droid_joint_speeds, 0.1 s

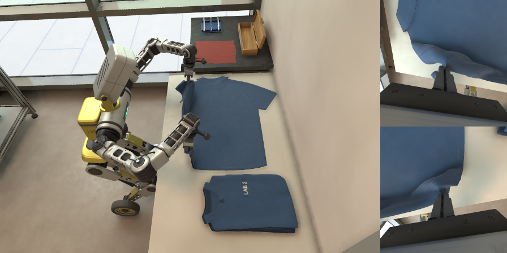R joints 113 38 -101 93 -63 99 55, 423 -166 892, -19 0 -98, 0 -100 0, 3. L joints 116 55 -96 95 -70 108 42, 420 286 927, -11 0 -99, 0 -100 0, 3. Torso joints 227. Base. Camera 530 -880 1959, -7 62 -78, 100 3 -6

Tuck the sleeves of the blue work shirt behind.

[-0.08, -0.19, -0.01, -0.48, 0.03, 0.14, -0.26, 0.99, 0.04, -0.34, -0.23, -0.60, 0.01, -0.04, -0.32, 1.00, -0.006, 0.000, 0.000, 0.00]
